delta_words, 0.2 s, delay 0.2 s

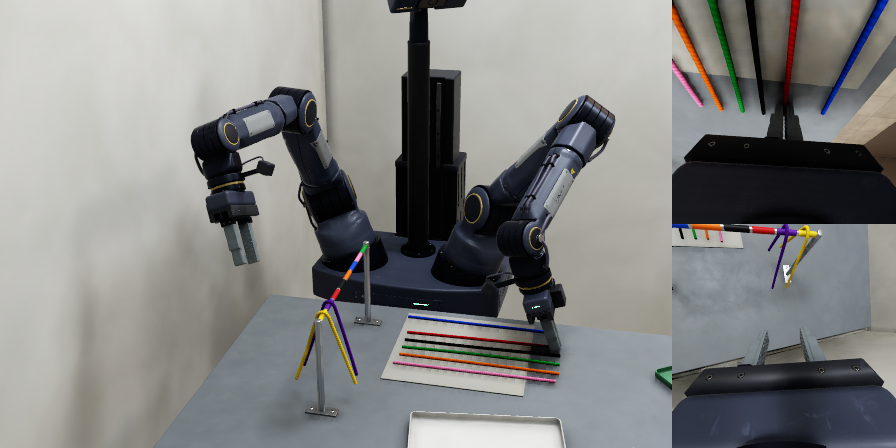R -185 667 1461, 23 87 -43, -33 -35 -88, 45. L 393 881 1491, 31 94 -12, 28 3 96, 3. Camera 896, -1 38 92, 100 3 0

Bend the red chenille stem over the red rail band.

R right 0 L left 9 up 33 near 12 tipnear 1 tipleft 7 close 3
